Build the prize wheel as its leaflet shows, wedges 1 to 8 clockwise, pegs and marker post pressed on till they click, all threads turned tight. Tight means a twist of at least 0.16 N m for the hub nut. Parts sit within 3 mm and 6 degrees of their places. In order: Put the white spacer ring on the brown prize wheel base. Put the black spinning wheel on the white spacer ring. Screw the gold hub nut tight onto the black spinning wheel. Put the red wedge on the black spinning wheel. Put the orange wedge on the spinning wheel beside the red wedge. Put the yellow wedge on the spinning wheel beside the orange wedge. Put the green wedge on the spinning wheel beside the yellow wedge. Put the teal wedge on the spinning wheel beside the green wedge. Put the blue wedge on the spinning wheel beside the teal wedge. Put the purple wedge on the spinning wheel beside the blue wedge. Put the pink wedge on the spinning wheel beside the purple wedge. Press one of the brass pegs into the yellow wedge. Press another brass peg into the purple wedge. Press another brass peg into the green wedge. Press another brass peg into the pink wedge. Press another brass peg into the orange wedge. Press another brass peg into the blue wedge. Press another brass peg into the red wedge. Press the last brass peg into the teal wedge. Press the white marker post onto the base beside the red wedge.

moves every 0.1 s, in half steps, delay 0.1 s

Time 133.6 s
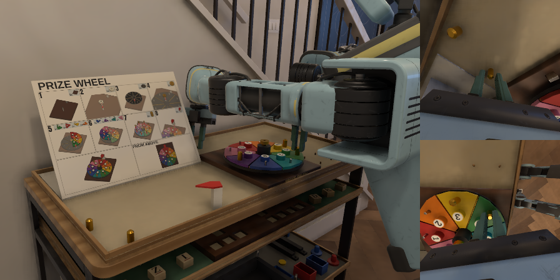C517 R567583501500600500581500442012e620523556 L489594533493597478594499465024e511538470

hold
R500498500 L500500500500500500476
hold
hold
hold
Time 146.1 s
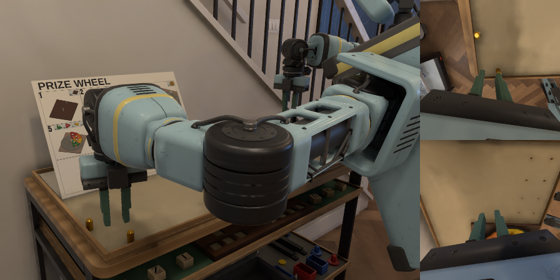C517 R571568555499600500581500441021e647519566 L457587401500600501591500542024e508536345

L526504506
L513506502
hold
hold
hold
L500516500
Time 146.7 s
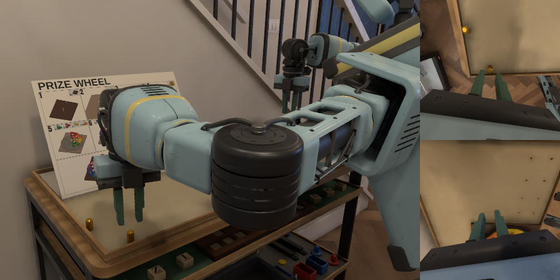C517 R571568555499600500581500441021e647519566 L462587403500600501591500542024e511536343

L498530501
L500532500
L500524500
L500516500
L500510500
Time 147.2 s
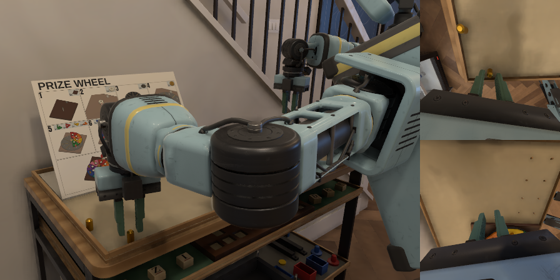C517 R571568555499600500581500441021e647519566 L462593403500600501591500542024e510536343

hold
hold
L500500500499500498476
hold
hold
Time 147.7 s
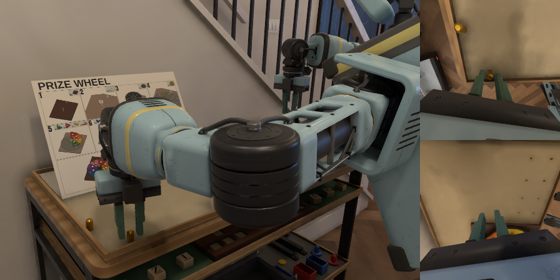C517 R571568555499600500581501441021e647519566 L462595403500600500591500542023e510536343

hold
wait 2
L500492500
L500482500
L502472504e502506499
L509462509e500508500
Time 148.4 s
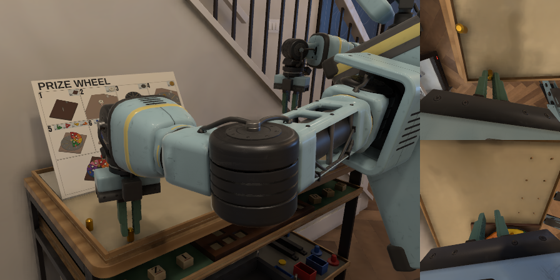C517 R571568555499600500581500441021e647519566 L462593403500600500591500541012e510536343

L531450531
L556442558500500500500
L578448576
L590460586
L592472591
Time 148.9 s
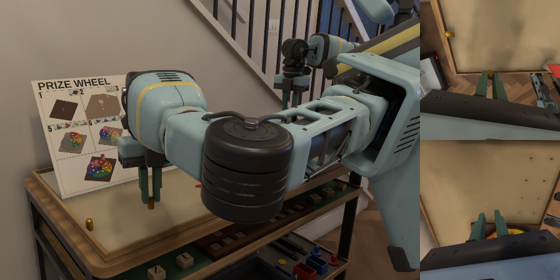C517 R571568555499600500581501441021e647519566 L473580414500600500591500542012e507535346

L593480593
L594484594
L597486595
L597492595
Re501500502 L595496596e447458617
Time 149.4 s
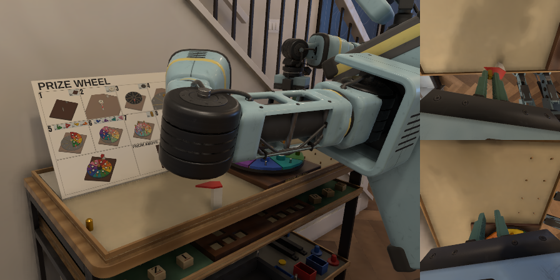C517 R571568555500600500581500441021e647519566 L499574439500600500591500542012e493529364

L595498596e455452631
L595500596e467456645
L597508595e479470655
L593510593e497472654
L582518581503502496500e506486629
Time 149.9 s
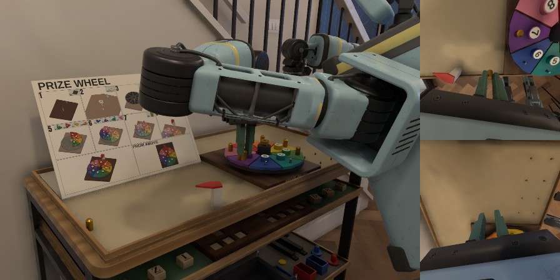C517 R571568555499600500581500441021e647519566 L525573465500600499591500541012e482519401

L563522561e512496598
L537518539502500499500e511498562
L516518516e504506528
L506510506
L501504502
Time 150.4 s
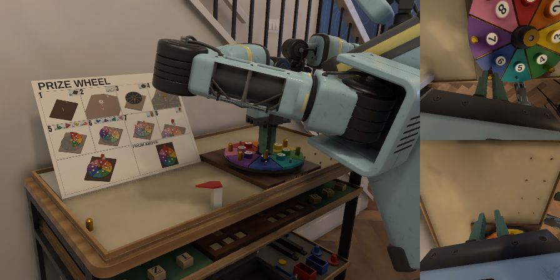C517 R571568555499600500581500441021e647519566 L539578479501600500591499541012e484517425

hold
hold
L500504500
L498508501
L500514500
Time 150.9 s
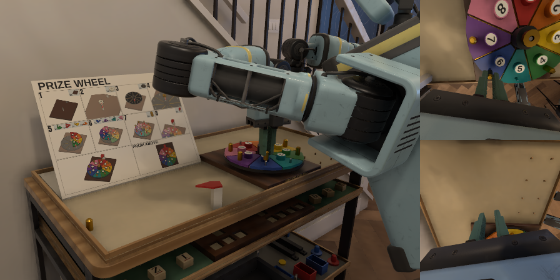C517 R571568555499600500581501441021e647519566 L539579479501600500591499541012e484518425

L500520500
L500524500
L500526500
L500530500
L500536500
